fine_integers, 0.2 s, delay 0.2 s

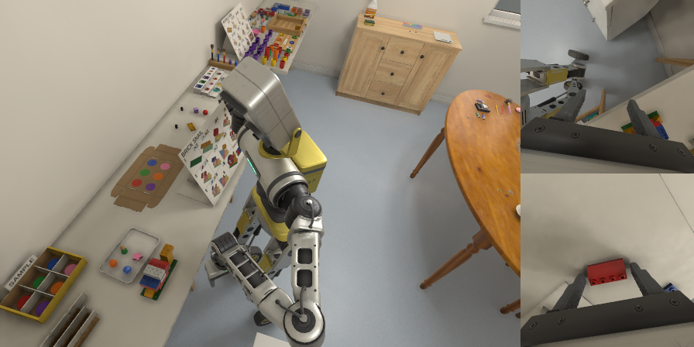R -45 -646 802, 1 0 -100, -94 -33 0, 79. L 279 210 947, 0 0 -100, 100 7 0, 74. Base. Camera 421 579 1892, -34 -58 -74, -91 41 10
-4545,-64613,80178,-25572,18196,-67,7944,27858,21031,94667,-21431,-22935,35,7444,0,0,0

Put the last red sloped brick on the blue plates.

-4569,-64563,79970,-25583,18192,-72,3944,27878,21006,94663,-21416,-22929,42,7444,-2,5,0
